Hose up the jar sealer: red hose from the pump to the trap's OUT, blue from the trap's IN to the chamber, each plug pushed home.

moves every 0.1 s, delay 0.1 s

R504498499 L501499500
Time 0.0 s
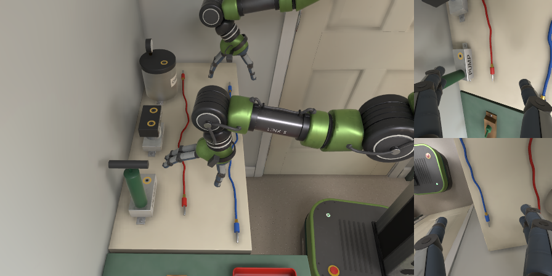C549 R523671469500600500401500517126t500425646i512574647m488574647e587584460 L492670366453588508587548485126t500575645i512426647m488426647e590612349

R504495500e500494500 L501496500
R504487500e499488500 L501489500e497487500
R505478500e503487500 L502479500e497479500
R505471499e502479500 L502472500e497473500
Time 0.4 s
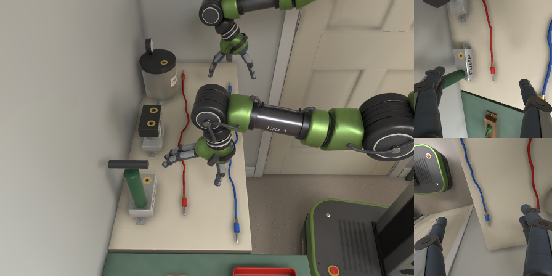C549 R523670469500600500401500517126t500425646i512574647m488574647e586583460 L492670366453588508587548485126t500575645i512426647m488426647e589612349

R506470499e501475500 L502471500e497470500
R505474499e497467500 L502475500e497471500
R505482499e496474501 L501484500e497479500
Re496483501
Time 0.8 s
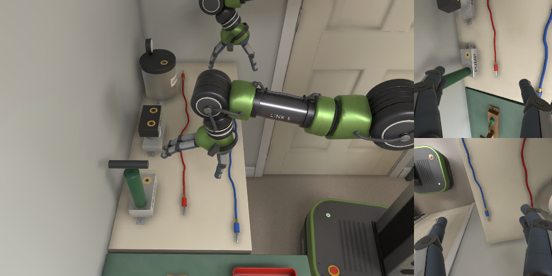C549 R523661469500600500401500517126t500425646i512574647m488574647e587576460 L493660366453588508587548485126t500575645i512426647m488426647e590603349

hold
hold
hold
L502498499
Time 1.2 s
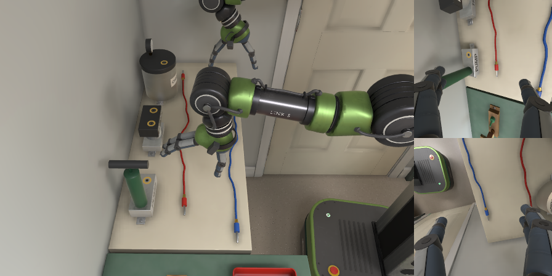C549 R523660469501600500401501517126t500425646i512574647m488574647e586572460 L492659366453588508587548485126t500575645i512426647m488426647e589601350

hold
hold
hold
hold
hold
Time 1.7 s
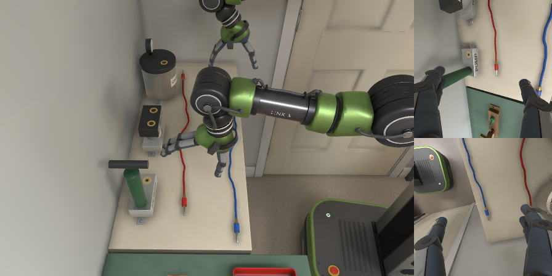C549 R523660469500600500401500517126t500425646i512574647m488574647e587573460 L492659366453588508587548485126t500575645i512426647m488426647e589601349

R504498500
hold
L502499500
hold
hold
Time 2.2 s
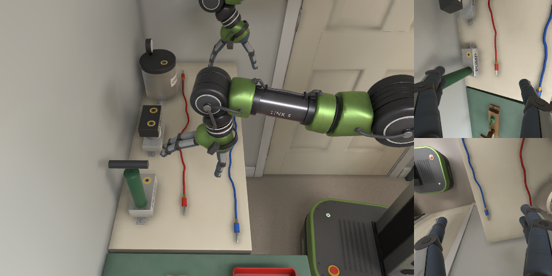C549 R523660469500600500401500517126t500425646i512574647m488574647e586572460 L492659366453588508587548485126t500575645i512426647m488426647e589601349

hold
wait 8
R503508500501500504500t500506500i500494500m500494500 L511504496500500502500t500493500i500507500m500507500
R503518500501500509500t500512500i500488500m500488500 L521509492501500503500t500488500i500512500m500512500
R507530500502500514500i500489500m500489500 L536515485501500504500t500488500i500512500m500512500
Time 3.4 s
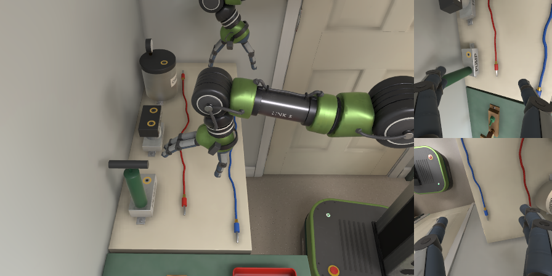C549 R523661469499600500401499517125t500428646i512570647m488570647e586572460 L494660365452587508586549485124t500571646i512430647m488430647e590602349

R513535499503500518500t500511499i500490499m500490499 L545516481501500504500t500489500i500511500m500511500
R523533498504500520500t500511500i500489500m500489500 L551516478501500504500t500489500i500511500m500511500
R533528497504500521500t500511500i500489500m500489500 L552515476500500504500t500489500i500511500m500511500
R543521497503500521500t500512500i500488500m500488500 L552514475t500489500i500511500m500511500
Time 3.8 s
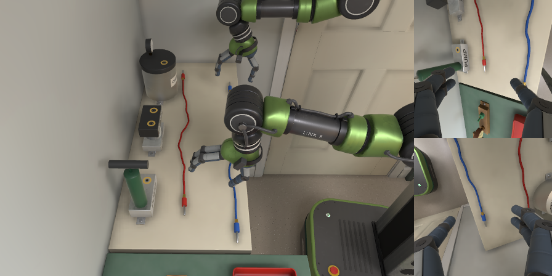C549 R527672469480598504404479516096t500443646i512556647m488556647e603597458 L508665359448585509584553486095t500557646i512445647m488445647e606613345

R555513496503500520500t500511498i500489498m500489498 L554514474499501502500t500489499i500511498m500511498
R565506495503500518500t500511494i500489494m500489494 L557513472t500489494i500511493m500511493
R571498494503500515500t500512488i500488488m500488488 L560512471t500489489i500512488m500512488
R572493494503500512500t500513486i500487486m500487486 L562511470499500500500t500488485i500512486m500512486
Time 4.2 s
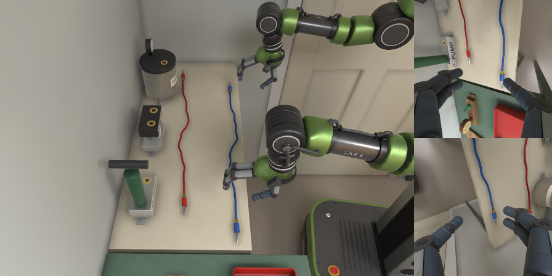C549 R544677468459591507410458515067t500457642i512541643m488541643e633618454 L525670350446584509582554485067t500543643i512459643m488459643e624621341

R571490494502500510500t500512489i500489489m500489489 L562510471498500499500t500489489i500511490m500511490
R571490494502500507500t500511494i500490494m500490494 L562510471498500498500t500489494i500511495m500511495
R571491494501500505500t500500499i500501500m500501500 L562510473498500496500t500500499i500499500m500499500
R570493494501500502500t500511495i500492497m500492497 L563510473498500495500t500489495i500508497m500508497
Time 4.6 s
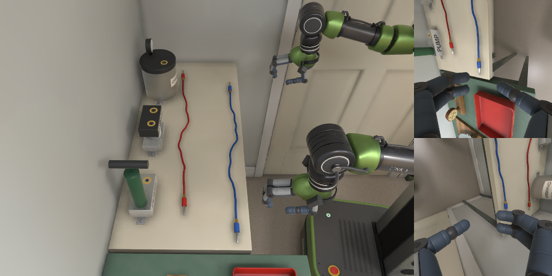C549 R568674466449585509416448514039t500472630i512527631m488527631e663625449 L546673340447585508583553484040t500529630i512473631m488473631e644625339

R570496494501500499500t500504500i500496500m500496500 L563510475498500495500t500495499i500504499m500504499
R570502494500500496500t500511495i500492497m500492497 L564510477498500494500t500487494i500510496m500510496
R569509495499500493500t500499502i500500501m500500501 L564510479499500493500t500501502i500500501m500500501
R564516495499500491500i500500501m500500501 L562510481499500492500t500501502i500500501m500500501
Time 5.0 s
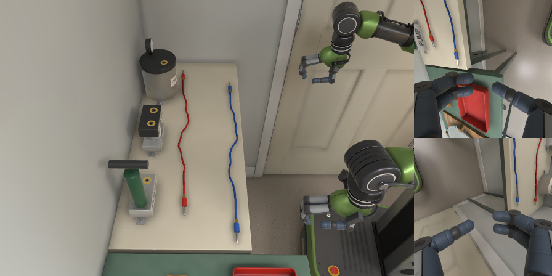C549 R591673464450586510415449513026t500479627i512522629m488522629e686624445 L567677332452588506586548483025t500521627i512479629m488479629e662625340

R552518496499500490500 L553509485500500493500t500504503
R538517496499500491500 L540507490500500495500
R521511498 L523504495500500497500
R510505499 L510502498
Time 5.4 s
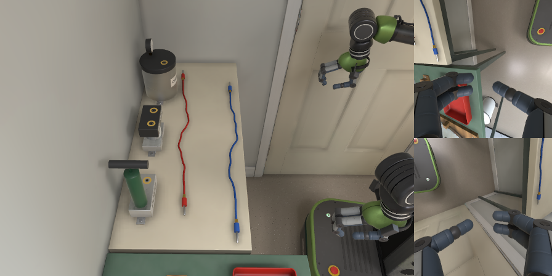C549 R608679462459591509410458514031t500476630i512523631m488523631e699621442 L584680327459591507589542483030t500524630i512477630m488477630e675623344

L502500499499500499500
hold
hold
hold
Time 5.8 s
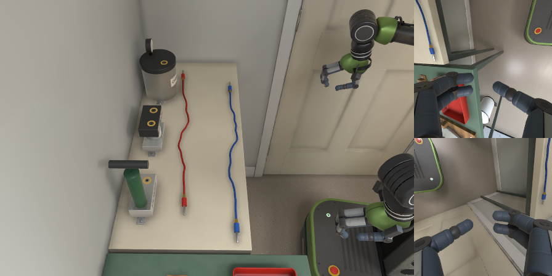C549 R609680462460591508410459514031t500476630i512523631m488523631e700620441 L585680326460591506590541482030t500524630i512477631m488477631e676622344

B504499501
B512496504
B523491508
R497502501 B535487512
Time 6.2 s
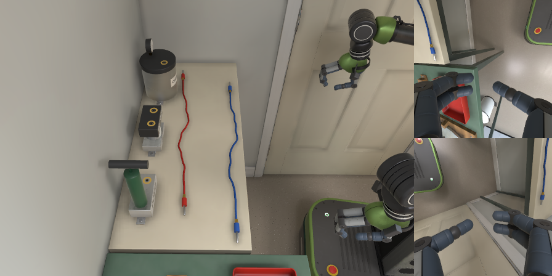C549 R607679462459591508410459513031t500476630i512523631m488523631e698620442 L584680327459591506590541483030t500524630i512477631m488477631e675622345

B545483515
B553481517
R497501502 B558479519
B562478521
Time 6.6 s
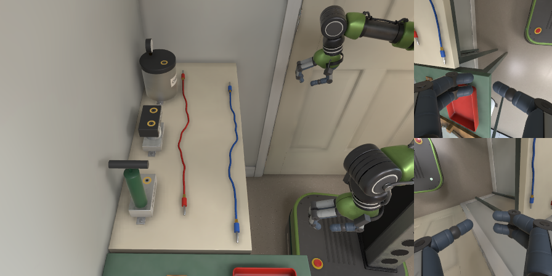C549 R585680469459591506409459510031t500476630i512523631m488523631e680621452 L568680333460591504590541487030t500524630i512477631m488477631e660622353

B563477522
B562478521
L501500500 B558479519
B553481517
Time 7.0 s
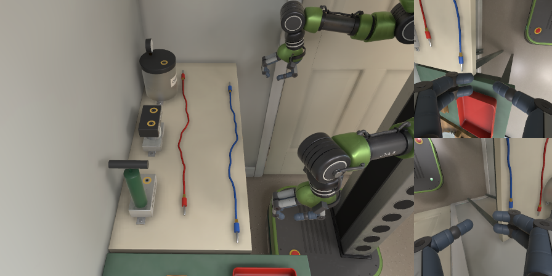C549 R557680477459591504409459504031t500476630i512523631m488523631e653620465 L548680339459591501591541492030t500524630i512477631m488477631e639622366

B545484515
B536487513
B525491509
B514495505
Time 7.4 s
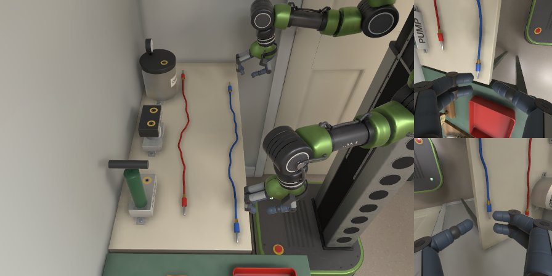C549 R536680481459591502409459500031t500476630i512523631m488523631e632620473 L533680343460592499591540496030t500524630i512477631m488477631e622622374

hold
hold
hold
hold
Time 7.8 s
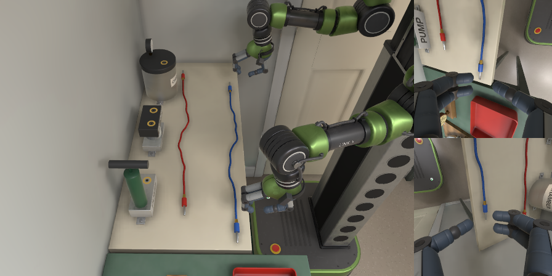C549 R535680481459591502409459500031t500476630i512523631m488523631e628620475 L532680343459591499591541497030t500524630i512477631m488477631e620622375

hold
hold
hold
hold
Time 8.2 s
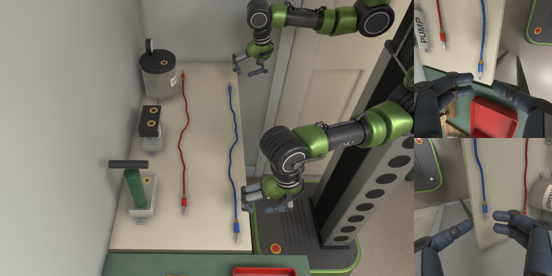C549 R535680481459591502409459500031t500476630i512523631m488523631e627620475 L532680343460591499591540497030t500524630i512477631m488477631e619622375

hold
hold
R494501502 L493501500
R485504504500501499500 L485504500499500498500
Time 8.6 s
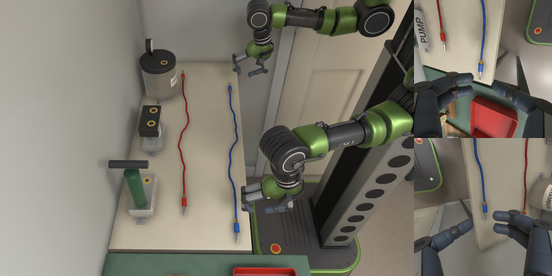C549 R535680481459591502409459500031t500476630i512523631m488523631e627620475 L532680343459591499591541497030t500524630i512477631m488477631e619622375

R476512506500501497500 L475512500498499496500
R472522507500502494500 L472522500498499493500
R475533506500502492500 L475533499499499491500
R482539504500502490500 L482539500500499489500
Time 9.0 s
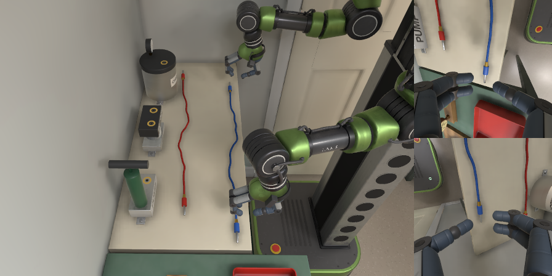C549 R527684483463593502407463501031t500476630i512523631m488523631e620623475 L525685343464593497593536497030t500524630i512477631m488477631e612624371

R491538502500501490500 L491538500500499488500
R496532501500501490500 L496533500500500489500
R500524501500501492500 L500524500501500491500
R501518501499500494500 L501518500501500494500
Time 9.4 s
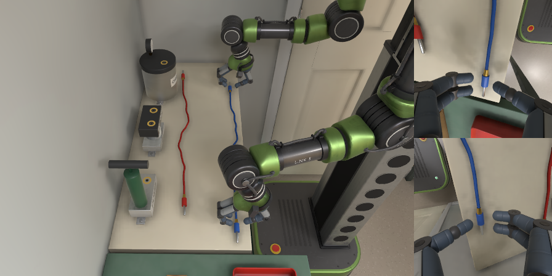C549 R524697484474596503404474503031t500476630i512523631m488523631e608625476 L521697343477597497597523497030t500524630i512477631m488477631e600625367

R501513500499500496500 L501511500501500495500
R500508500499500497500 L501508500501500497500
R500504500 L500504500501500498500
hold
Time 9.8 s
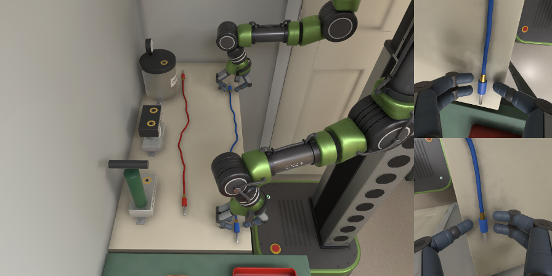C549 R524701484478598502402478503031t500476630i512523631m488523631e603625476 L521701343482598498598518498030t500524630i512477631m488477631e596625366

L501500500
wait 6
R502501500t500505500i500495500m500495500 L502501500t500495500i500505500m500505500
R502502500500499500500 L501502501
R502505500t500505500i500495500m500495500 L501504501t500495500i500505500m500505500
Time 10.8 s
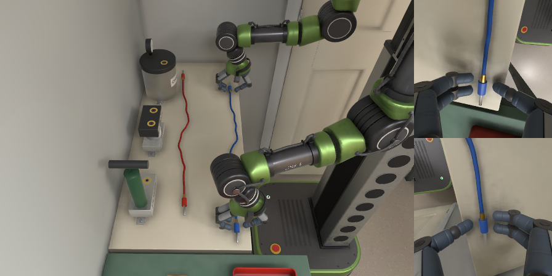C549 R524701484479598502402479503031t500476630i512523631m488523631e602625476 L521702343483598499598517498029t500524629i512477631m488477631e595625366

R501507500t500505500i500495500m500495500 L500506501t500495500i500505500m500505500
R500508500t500504500i500495500m500495500 L500507500t500496501i500505500m500505500
R499508500t500503501i500495500m500495500 L499507500t500497501i500505500m500505500
R499507500t500502502i500495500m500495500 L499506500t500497502i500505500m500505500
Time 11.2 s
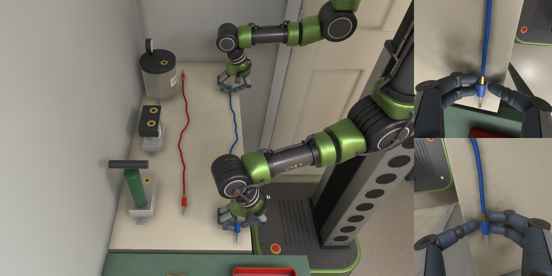C549 R525703484480598502402479502014t500485627i512516631m488516631e602625476 L522703343483598499598517498014t500515627i512484631m488484631e595625366

Rt500497503i500495500m500500499 Lt500503502i500505500m500499500
Rt500499502i500498499m500497499 Lt500500501i500502499m500503499
Rt500506498i500492496m500491496 Lt500493497i500508496m500509496
Rt500512493i500488492m500486493 Lt500487493i500512493m500514493
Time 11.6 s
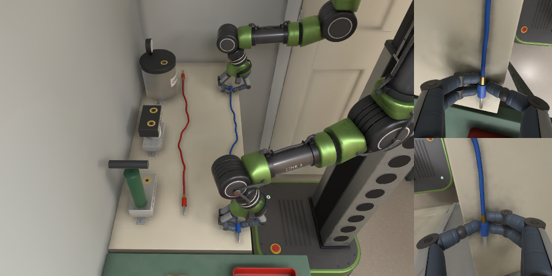C549 R525703484479598502402479502009t500488626i512513631m488515631e602625476 L522703343483598499598517498009t500513626i512487631m488485631e595625366

Rt500514492i500486492m500485492 Lt500486491i500514492m500515492
hold
Ri500487493
R499502500t500512494 L499502500t500488493
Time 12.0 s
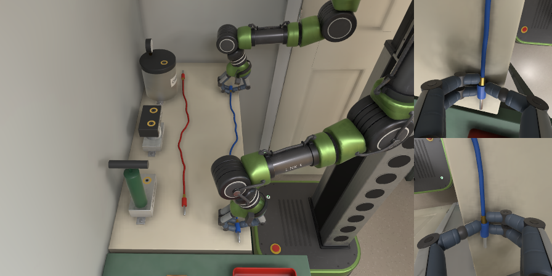C549 R524704484479598502402479502006t500490625i512512630m488514630e602625476 L521703343483598499598517498006t500510625i512488630m488486630e595625366

R499499500 L499499500
R498494501498500502500 L498494500502500502500
R495487501495500506500 L495487500506500506500
R494483502490500511500 L492483500510500510500
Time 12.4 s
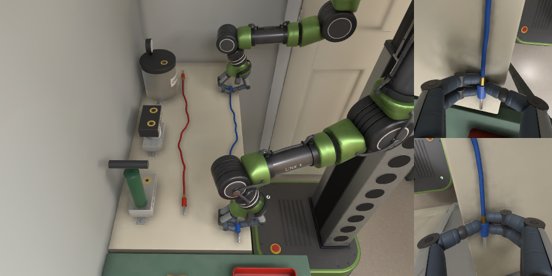C549 R524703484479598501402479502007t500489625i512512630m488514630e602625476 L521703343482598499598518498006t500510625i512488630m488486631e595626366

R494482502486501515500 L492482501514500514500
R495482502484501517500 L493483502516499516500
R495483502483502518500 L493483502518498516500
R493484501483503518500 L493484503518497516500
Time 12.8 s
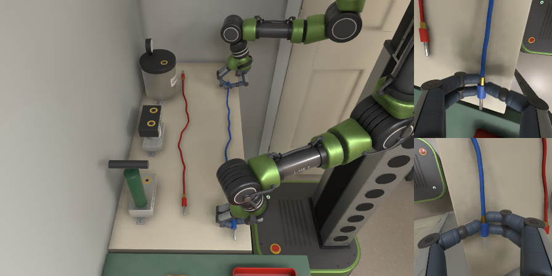C549 R521698484465593489406466507006t500489625i512512630m488514630e608625474 L518698344469594513595531501006t500511625i512488630m488486631e598625367

R492484501482504517500 L491485504518496516500
R491484501482505517500 L491485505518495516500
R492483501482506516500 L490484506519494515500
R492483501482507516500 L491484508519494515500
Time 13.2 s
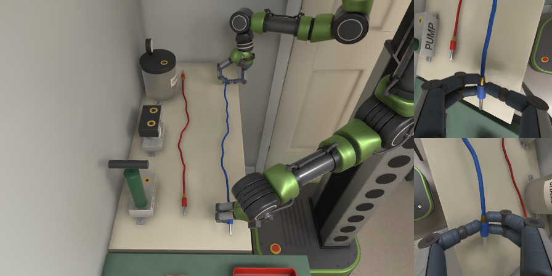C549 R518692484447580473415451519006t500489625i512512630m488514630e612624471 L515692346452583530588546513006t500511625i512488630m488486631e600625368

R491482500482507516500 L490484509519493514500
R491483500482508515500 L490484511519493514500
R489482500482508515500 L488484512519492513500
R489482500481509514500 L488484514519491513500
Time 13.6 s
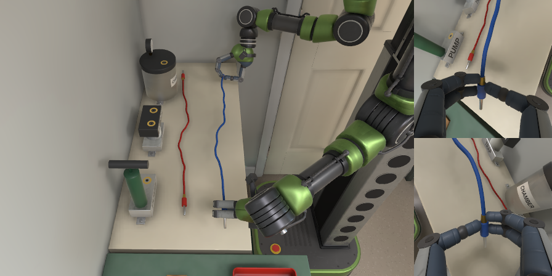C549 R515686484431562463427442537006t500489625i512512630m488514630e613624467 L511687349437566542578555531006t500511625i512488630m488486631e601625370

R487481500481510513500 L487483516519491512500
R487480499481510512500 L486483518519490511500
R486479499481510511500 L485482521520490511500
R485478498480511511500 L484482524520489510500
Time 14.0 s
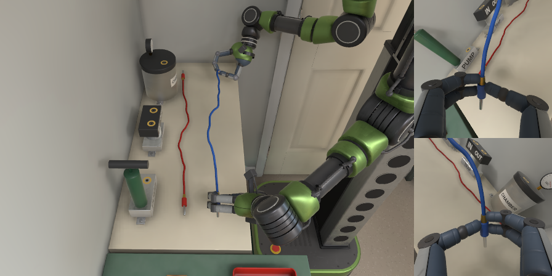C549 R511680483420545460440441554006t500489625i512512630m488514630e612624466 L506682353426549547568556548006t500511625i512488630m488486631e602625371

R483477498480512510500 L483481527520489509500
R482476498480512510500 L481480530520489508500
R480475497480512509500 L479480533521489507500
R478474497479512508500 L476479538521488507500
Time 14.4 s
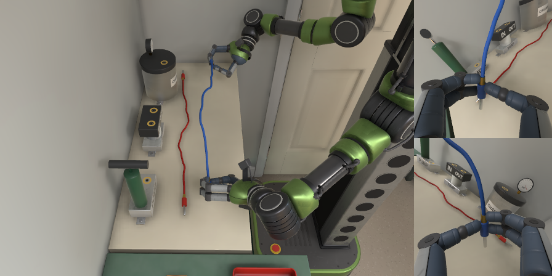C549 R505673483411526463454449573006t500489625i512512630m488514630e611624465 L500675361416530546555549568006t500511625i512488630m488486631e605625372

R475472496479512506500 L474478543521488506500
R472471496479511505500 L471478548521489505500
R469470495480510504500 L468478553520490504500
R467471495482509504500 L466479556519491503500
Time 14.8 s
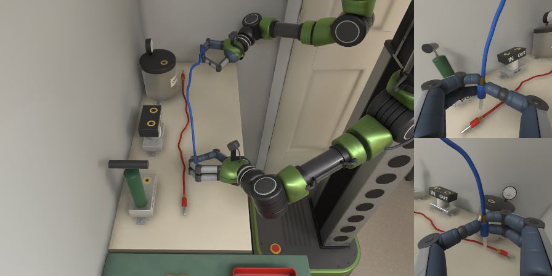C549 R495662482404509473471468590006t500489625i512512630m488514631e611624467 L490667376408512538539532586006t500511625i512488630m488486631e609624372

R466472495484508503500 L465480558516493502500
R464474495486506502500 L464483558514494501500
R463476495488505502500 L461484558512496501500
R460479496490503501500 L459488557509497501500
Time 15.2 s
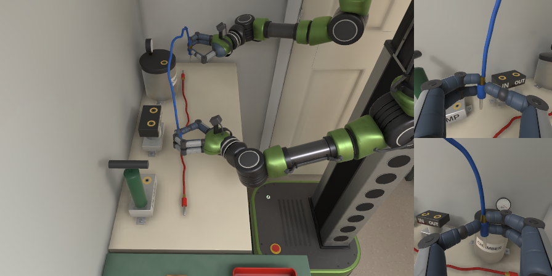C549 R484653480402501481481485597006t500489625i512512630m488514631e609625471 L478660394405503530530515594006t500511625i512488630m488486631e607625367

R456483496493502501500 L455490554507499501500
R456488497495501500500 L456495546
R460495498 L459499533502500500500
R471499499 L470501520
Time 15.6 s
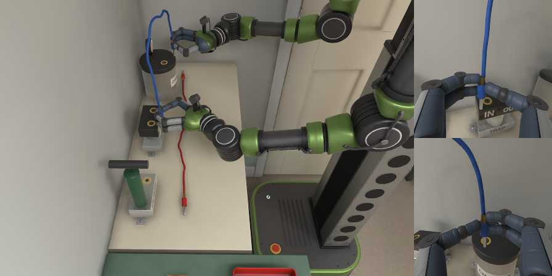C549 R469647479401499484484495599006t500489625i512512630m488514631e600625475 L464657412404499527527506596006t500511625i512488630m488486631e593625367

hold
R495499499 L495499503
hold
hold
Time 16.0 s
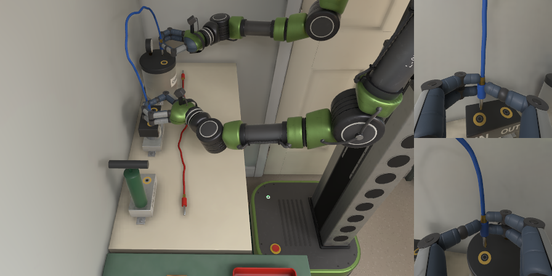C549 R461647479401499484484496599006t500489625i512512630m488514631e593625478 L456658417404500527527506596006t500511625i512488630m488487631e584625369

hold
hold
hold
hold
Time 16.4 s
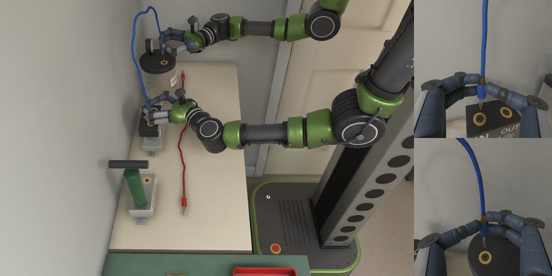C549 R462647479401499484484496599006t500489625i512512630m488514631e593625478 L456658417404500527527506596006t500511625i512488630m488487631e584625369

L501499499
L501499499
hold
hold
